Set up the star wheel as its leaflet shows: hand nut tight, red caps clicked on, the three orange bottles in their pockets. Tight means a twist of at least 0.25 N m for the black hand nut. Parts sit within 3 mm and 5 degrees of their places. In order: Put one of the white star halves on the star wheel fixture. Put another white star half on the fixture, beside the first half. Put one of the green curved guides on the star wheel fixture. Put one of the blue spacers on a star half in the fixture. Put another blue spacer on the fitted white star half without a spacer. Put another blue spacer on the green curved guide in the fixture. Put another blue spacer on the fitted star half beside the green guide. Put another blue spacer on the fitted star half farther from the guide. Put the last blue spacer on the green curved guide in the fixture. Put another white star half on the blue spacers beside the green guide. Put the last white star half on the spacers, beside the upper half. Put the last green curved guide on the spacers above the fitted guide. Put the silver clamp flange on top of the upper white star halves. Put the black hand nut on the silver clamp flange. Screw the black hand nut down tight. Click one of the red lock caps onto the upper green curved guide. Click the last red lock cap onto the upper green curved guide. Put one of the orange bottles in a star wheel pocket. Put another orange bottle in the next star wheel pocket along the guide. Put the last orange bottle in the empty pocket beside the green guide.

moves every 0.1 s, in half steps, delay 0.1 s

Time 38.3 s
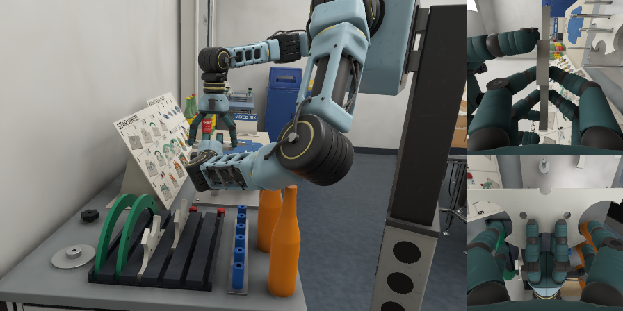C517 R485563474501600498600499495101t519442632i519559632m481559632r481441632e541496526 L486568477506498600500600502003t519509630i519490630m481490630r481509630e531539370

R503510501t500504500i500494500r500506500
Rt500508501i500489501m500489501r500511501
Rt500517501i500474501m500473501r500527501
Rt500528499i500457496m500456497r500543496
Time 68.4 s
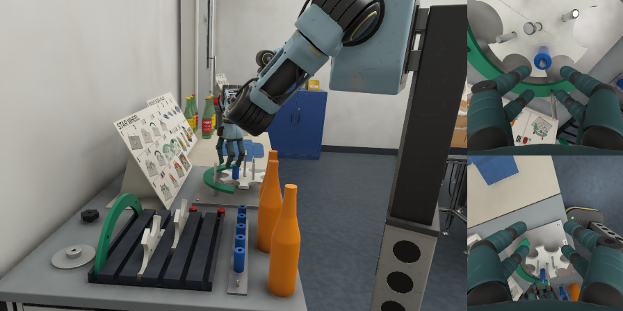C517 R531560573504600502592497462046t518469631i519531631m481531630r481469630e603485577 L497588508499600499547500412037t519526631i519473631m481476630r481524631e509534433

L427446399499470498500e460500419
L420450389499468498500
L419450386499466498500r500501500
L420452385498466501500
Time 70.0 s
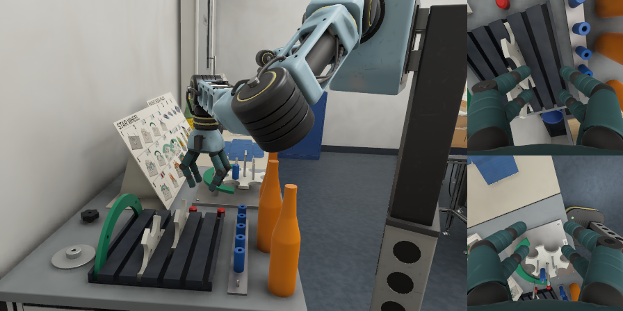C517 R531560573504600502592497462046t518469631i519531631m481531630r481469630e603485577 L485580431500600500594500467036t519526631i519474631m481475631r481526631e512523362

L585574408500466500500
L586574410499468498500
L575564419499472498500
L561550437499478498500
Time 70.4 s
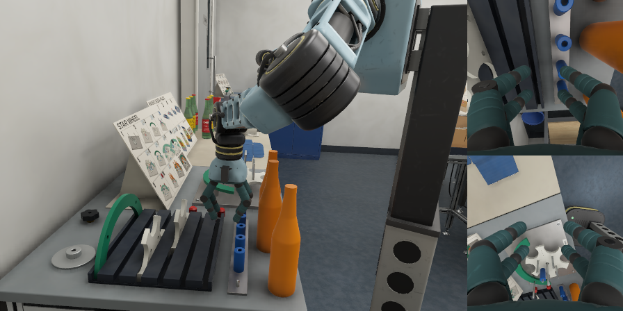C517 R531560573504600502592497462046t518469631i519531631m481531630r481469630e603485577 L498593417500600500599500486036t519526631i519474631m481475631r481526631e520512350

L540532457500486500500
L523518478
hold
hold
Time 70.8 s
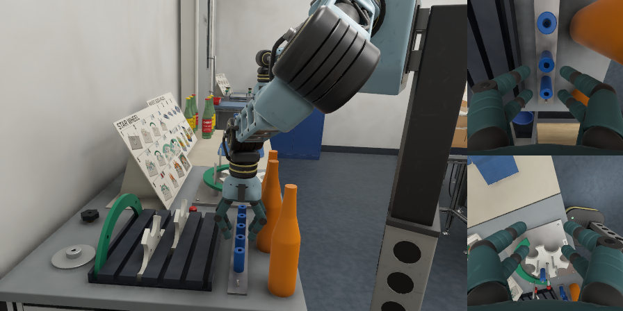C517 R531560573504600502592497462046t518469631i519531631m481531630r481469630e603485577 L505598410500600500600500494036t519526631i519474631m481475631r481526631e523506346

hold
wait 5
L502508499
L502518499
L502530499
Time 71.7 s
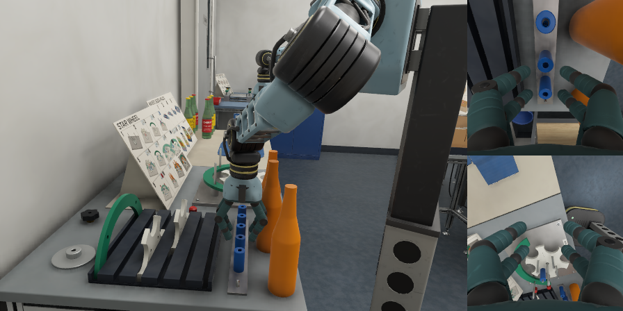C517 R530560573504600502592497462046t518469631i519531631m481531630r481469630e603485577 L505599410500600500600500494036t519526631i519474631m481475631r481526631e524506346

L503536501500498500500t500494500i500506500m500506500r500495500
L502534499t500497499i500504499m500503499r500497499
L503528501t500489497i500517495m500517495r500483495
L502518499t500495500i500505500m500504500r500496500
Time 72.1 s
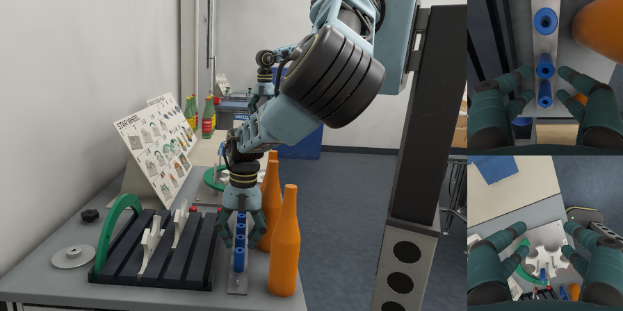C517 R530560573504600502592497462046t518469631i519531631m481531630r481469630e603485577 L505604410500600500600500494029t519523631i519477631m481477631r481523631e526511347

L502508499t500497501m500503501r500498501
Lt500504502i500496502m500500503r500500503
Lm500501501
Lt500493498i500511497m500509497r500491497
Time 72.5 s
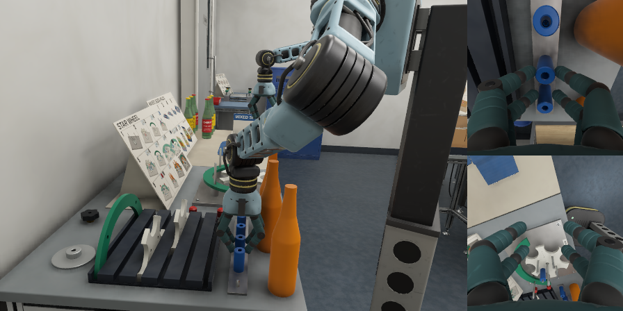C517 R531560573504600502592497462046t518469631i519531631m481531630r481469630e603485577 L505606410500600500600500494023t519520631i519481631m481483631r481518631e527513348

Lt500480492i500527488m500524488r500476488
Lt500471487i500538478m500534478r500466478
Lt500475488m500527482r500473482
Lt500479491i500532483m500519489r500481489
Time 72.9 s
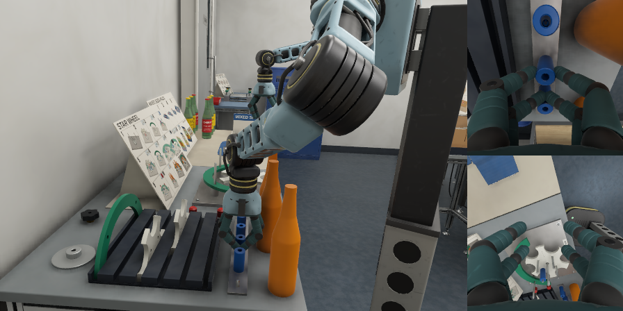C517 R530560573504600502592497462046t518469631i519531631m481531630r481469630e603485577 L505606410500600500600500494017t519516630i519483630m481495626r481506626e527513348

Lt500493498i500512495m500510496r500490496
Lt500496500i500506499m500505499r500494498
Lt500498500i500503500m500502500r500496499
L501496497t500500501i500500501m500498501r500499500
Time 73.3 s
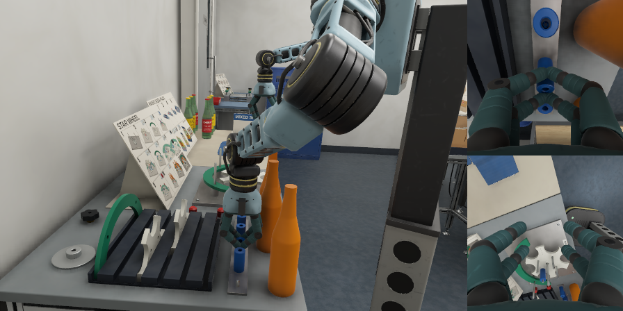C517 R531560573504600502592497462046t518469631i519531631m481531630r481469630e603485577 L505606411500600500600500494000t519507627i519496626m481498626r481504627e527513347

L501484497t500502501i500498501m500495502r500502501
L497460499t500503502i500496502m500494503r500504502
L488430503t500503501i500495502m500494502r500505502
L477404513t500506502i500491503m500491503r500508503
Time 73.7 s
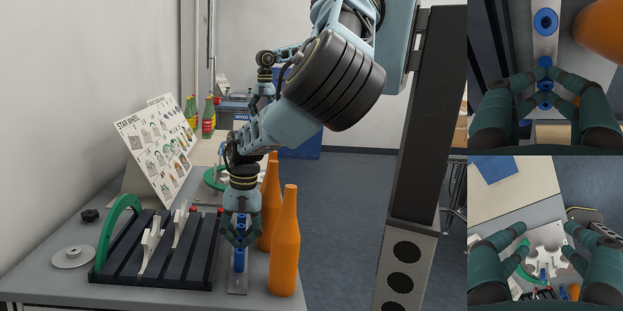C517 R530560573504600502592497462046t518469631i519531631m481531630r481469630e603486577 L505603410500600500600500494000t519509629i519494628m481493628r481507628e526511347

L460388523m500493502
L453386537e441446510
L453392550r500503501
L465414567e474544530
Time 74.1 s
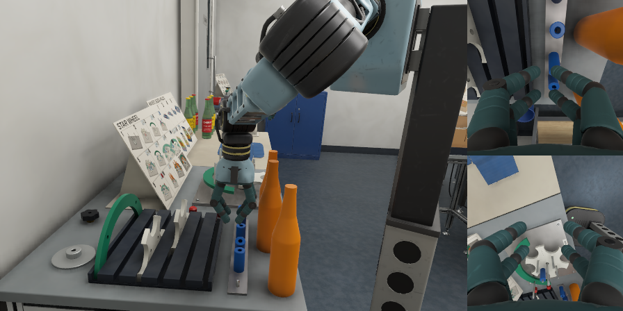C517 R530560573504600502592497462046t518469631i519531631m481531630r481469630e603486577 L499587414500600500600500495013t519515631i519486630m481486631r481514631e518501346

L485442591e492614554
L503468616e496658588
L515484636
L521492647503502501500
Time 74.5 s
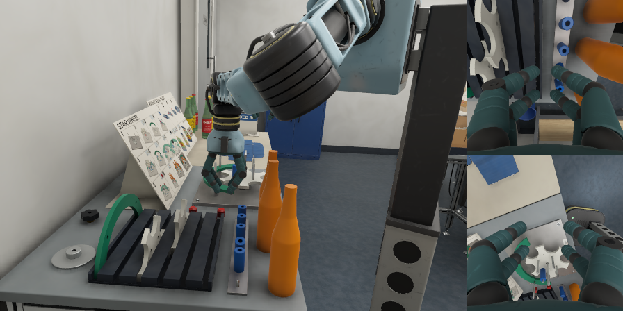C517 R530560573504600502592497462046t518469631i519531631m481531630r481469630e603485577 L495576426500600500600500495014t519515631i519485631m481486631r481515631e515513353

L523494650
L524496648
L525496645e474560649
L530496642e466534641
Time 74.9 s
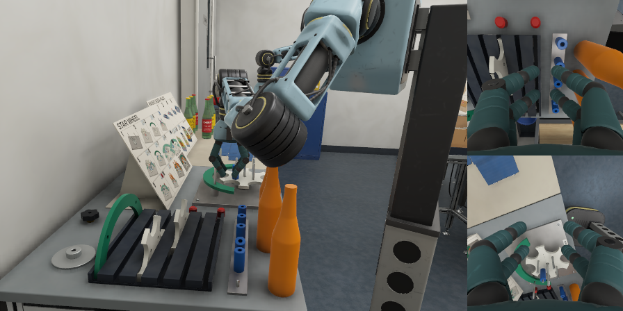C517 R530560573504600502592497462046t518469631i519531631m481531630r481469630e603485577 L498575450500600500600500495014t519515631i519485631m481485631r481515631e512534376

L538498639e466516637
L546498633e482510632
L556498631e500508630
L561498628
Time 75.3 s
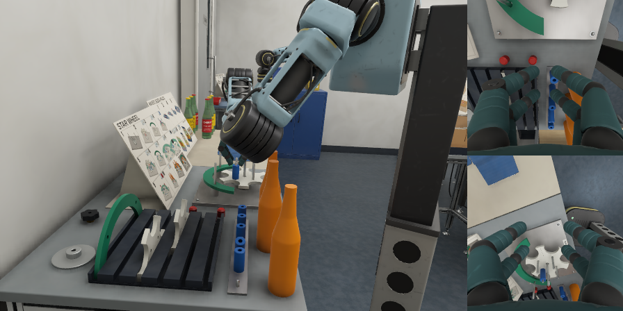C517 R531560573504600502592497462046t518469631i519531631m481531630r481469630e603486577 L503575474500600500600500494014t519515631i519485631m481485631r481515631e507539400

L566498628
L562502621
L557506610
L546512585
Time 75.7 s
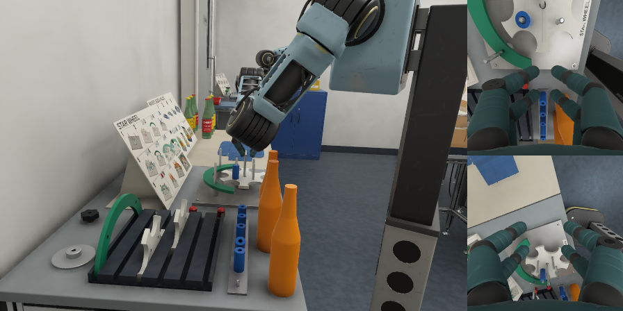C517 R531560573504600502592497462046t518469631i519531631m481531630r481469630e603485577 L513575495499600499600501494014t519515631i519485631m481485631r481515631e510539421

L530514555504500500500
L516514526
hold
hold
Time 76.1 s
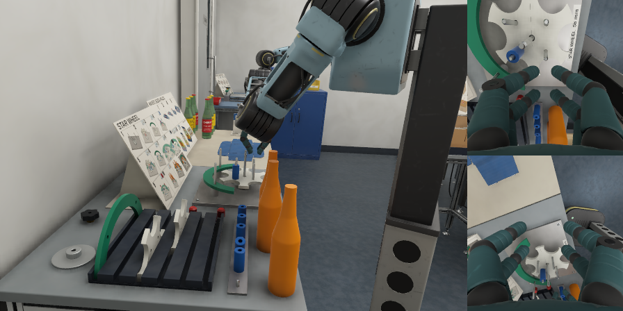C517 R531560573504600502592497462046t518469631i519531631m481531630r481469630e603485577 L518577507499600500600501494014t519515631i519485631m481485631r481515631e514538432

hold
hold
hold
hold
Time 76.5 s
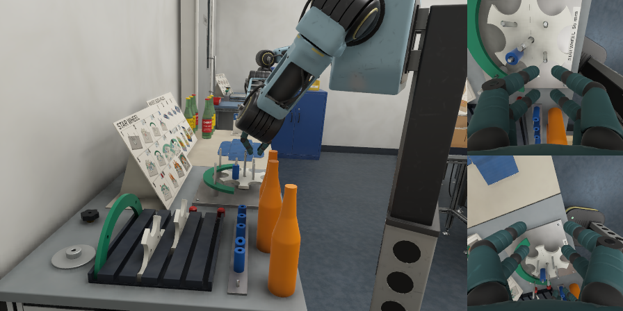C517 R531560573504600502592497462046t518469631i519531631m481531630r481469630e603485577 L518578507499600501600501494014t519515631i519485631m481485631r481515631e514538432

hold
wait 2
L495502485500502500500t500511500i500489500m500488500r500511500
L486506469500504500500
L470510439500508500500m500490500
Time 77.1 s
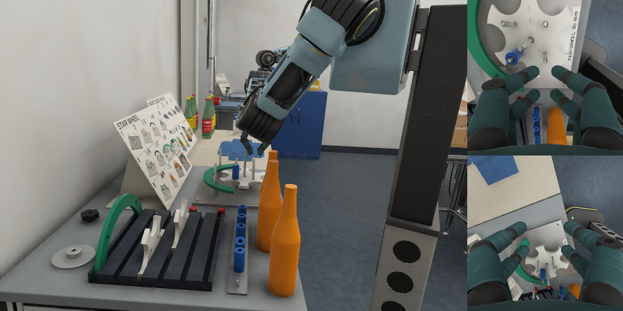C517 R531560573504600502592497462046t518469631i519531631m481531630r481469630e603485577 L518578507499600501600501494017t519517631i519484631m481484631r481516631e514538431

L456516415500512500500
L444520394500514500500e462504399
L442522384499516498500
L440522380498518501500
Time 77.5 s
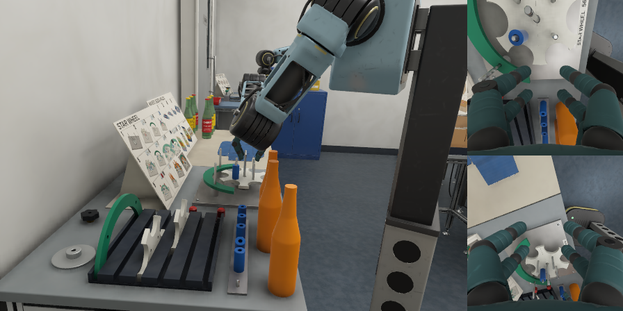C517 R531560573504600502592497462046t518469631i519531631m481531630r481469630e603485577 L512580496499600502599501488035t519526631i519474631m481474631r481526631e510540419

L441522377497518499500
L447522377498518501500
L457524372497518499500
L466524370498518501500
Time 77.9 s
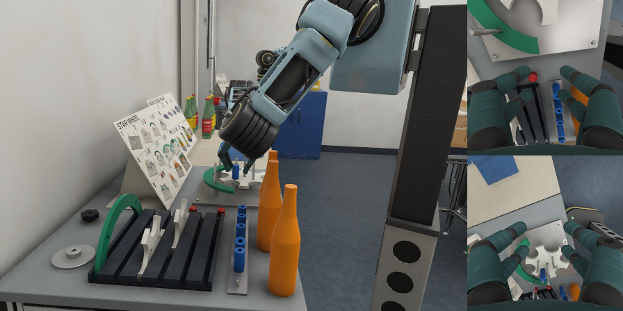C517 R531560573504600502592497462046t518469631i519531631m481531630r481469630e603485577 L503584476500600501598500478036t519526631i519474631m481474631r481526631e506538399

L474524367498518501500
L477524365498518501500
L480524366497516499500
L484524366497516499500
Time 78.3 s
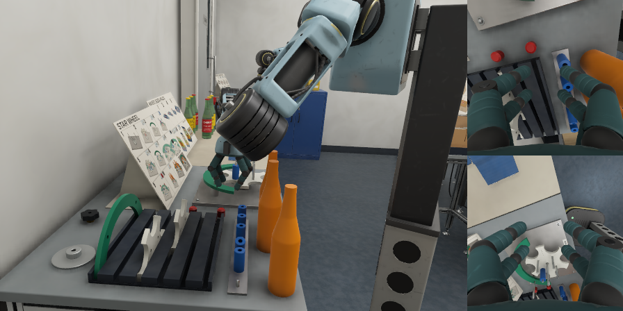C517 R531560573504600502592497462046t518469631i519531631m481531630r481469630e603485577 L498588455500600501595501469036t519526631i519474631m481474631r481526631e506531378

L492524367497518499500
L500522366500518500500
L511522367500518500500
L518522366500518500500
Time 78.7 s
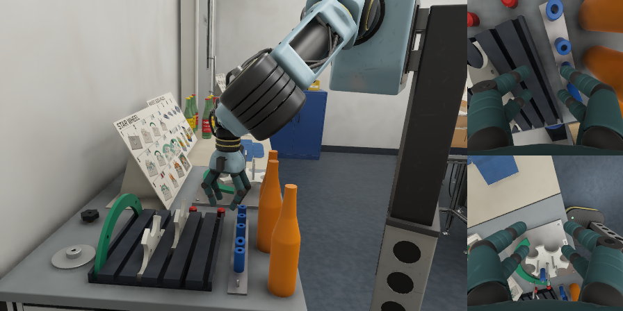C517 R530560573504600502592497462046t518469631i519531631m481531630r481469630e603485577 L496592433500600501591500460036t519526631i519474631m481474631r481526631e508516360

L523522368497518499500
L524522370497516499500
L523520377497516499500
L518514401500512500500
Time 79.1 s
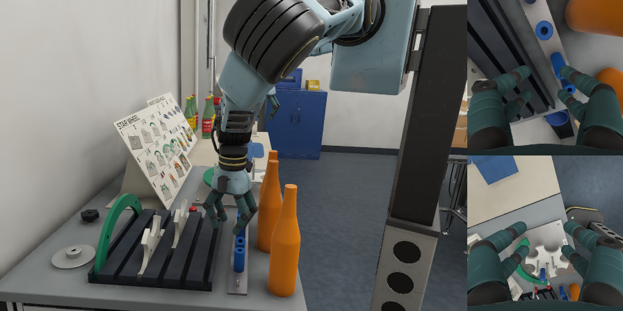C517 R531560573504600502592497462046t518469631i519531631m481531630r481469630e603485577 L499596412500600500587500451036t519526631i519474631m481474631r481526631e509496350

L513512428500510500500
L509518458
L506528480
L503536492
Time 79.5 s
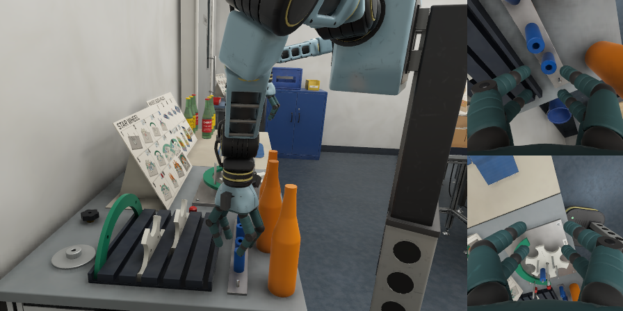C517 R530560573504600502592497462046t518469631i519531631m481531630r481469630e603485577 L502599398500600500584500445036t519526631i519474631m481474631r481526631e508485349

L501536497
L502528499
hold
hold
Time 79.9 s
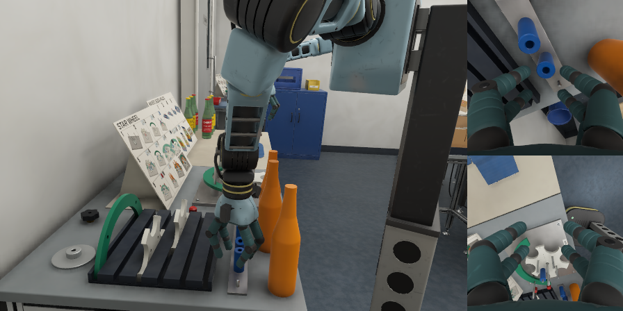C517 R530560573504600502592497462046t518469631i519531631m481531630r481469630e603485577 L502604397500600500584500445036t519526631i519474631m481474631r481526631e509490349

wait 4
L503498501
hold
hold
hold
L503504501t500489500i500511500m500511500r500489500
L502508499t500493498i500509498m500510498r500490497
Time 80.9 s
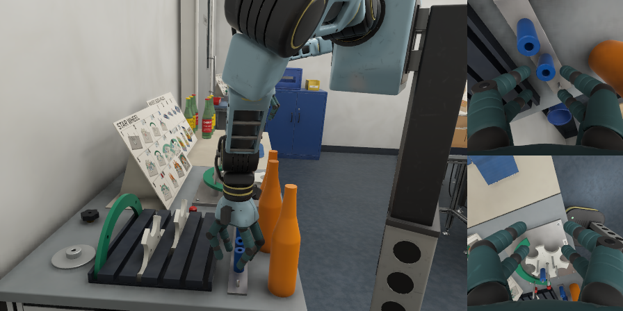C517 R530560573504600502592497462046t518469631i519531631m481531630r481469630e603485577 L502605397500600500584500445036t519526631i519474631m481474631r481526631e509491349

L504508498t500496500i500503500m500503500r500496500
Lt500496500i500504500m500504500r500495500
L502502499t500497501
Lt500496501i500503501
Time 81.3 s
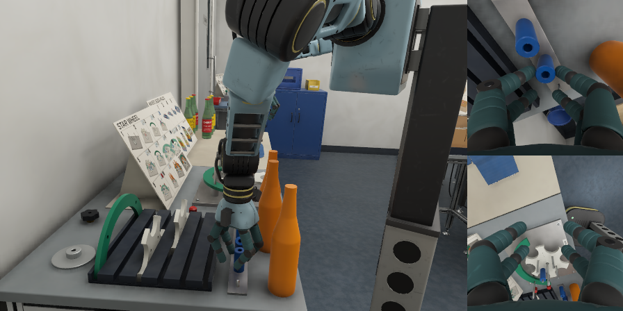C517 R530560573504600502592497462046t518469631i519531631m481531630r481469630e603485577 L502606397500600500584500445022t519519631i519481630m481481630r481518631e509492349

Lt500495498i500507498m500506498r500493498
Lt500486494i500521491m500519491r500480491
Lt500480490i500530484m500527485r500473484
Lt500484492i500525487m500519490r500481489
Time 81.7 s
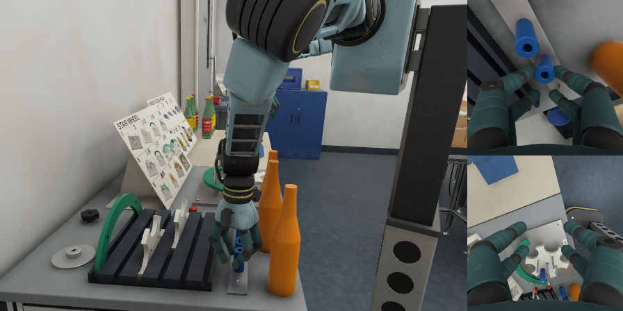C517 R531560573504600502592497462046t518469631i519531631m481531630r481469630e603485577 L502606397500600500584500445017t519516631i519482631m481488629r481510629e509492349

Lt500485494i500524489m500512494r500488494
Lt500487495i500523490m500511495r500490495
hold
Li500522490r500490495
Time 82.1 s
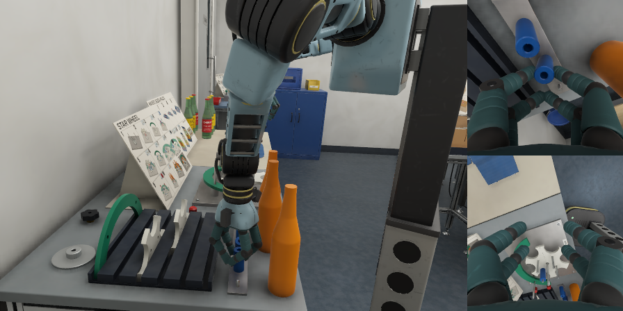C517 R530560573504600502592497462046t518469631i519531631m481531630r481469630e603485577 L502606397500600500584500445016t519515630i519483631m481494626r481505627e509492349

L502492499i500521491m500510496
L502480499t500488496m500509497r500491496
L499456503i500520492r500492496
L490428507500498500500m500508496
